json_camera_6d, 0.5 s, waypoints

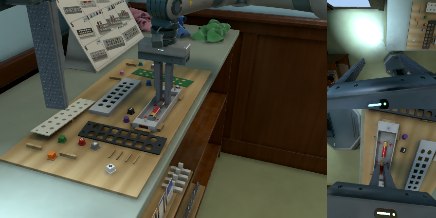R 0 -29 914, -1 86 50, -94 -18 29, 13. L -136 21 312, -1 87 50, 19 -49 85, 128. Base. Camera 459, 1 -87 -50
{"right": {"position": [0.000, -0.029, 0.914], "rotation": [-0.340, 0.470, -0.815, -0.940, -0.179, 0.289], "gripper": 0.013}, "left": {"position": [-0.136, 0.021, 0.312], "rotation": [-0.981, -0.103, 0.162, 0.192, -0.487, 0.852], "gripper": 0.128}, "base": [0.000, 0.000, 0.000]}

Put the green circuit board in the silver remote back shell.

{"right": {"position": [-0.001, -0.035, 0.912], "rotation": [-0.340, 0.470, -0.815, -0.940, -0.179, 0.289], "gripper": 0.028}, "left": {"position": [-0.136, 0.021, 0.312], "rotation": [-0.981, -0.103, 0.163, 0.192, -0.488, 0.852], "gripper": 0.128}, "base": [0.000, 0.000, 0.000]}
